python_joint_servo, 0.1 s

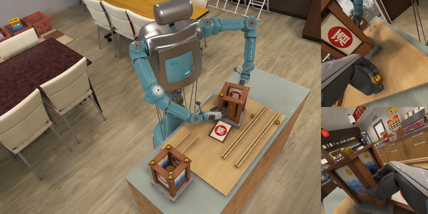R joints 74 9 -120 61 28 34 122, 433 120 932, -56 75 -34, 80 60 -1, 18, tips 15 30 124, 20 62 125, 3 64 126. L joints 75 81 -123 105 129 -12 -75, 318 361 828, 0 0 -100, -60 80 0, 33, tips 15 -23 124, 24 -71 125, 6 -71 125. Torso joints 379. Base. Camera 1279 -565 2101, -65 22 -73, 42 90 -10
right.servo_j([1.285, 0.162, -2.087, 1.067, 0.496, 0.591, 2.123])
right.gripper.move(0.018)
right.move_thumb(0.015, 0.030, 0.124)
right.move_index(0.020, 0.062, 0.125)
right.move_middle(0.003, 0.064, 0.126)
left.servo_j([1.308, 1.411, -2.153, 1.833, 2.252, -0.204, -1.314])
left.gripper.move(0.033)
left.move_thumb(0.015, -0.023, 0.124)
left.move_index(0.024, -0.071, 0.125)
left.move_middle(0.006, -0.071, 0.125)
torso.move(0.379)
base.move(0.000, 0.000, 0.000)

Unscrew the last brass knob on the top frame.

right.servo_j([1.286, 0.164, -2.087, 1.072, 0.496, 0.588, 2.122])
right.gripper.move(0.003)
right.move_thumb(0.017, 0.050, 0.117)
right.move_index(0.020, 0.048, 0.120)
right.move_middle(0.004, 0.057, 0.123)
left.servo_j([1.455, 1.477, -2.227, 1.907, 2.049, -0.264, -1.109])
left.gripper.move(0.034)
left.move_thumb(0.015, -0.022, 0.124)
left.move_index(0.024, -0.072, 0.125)
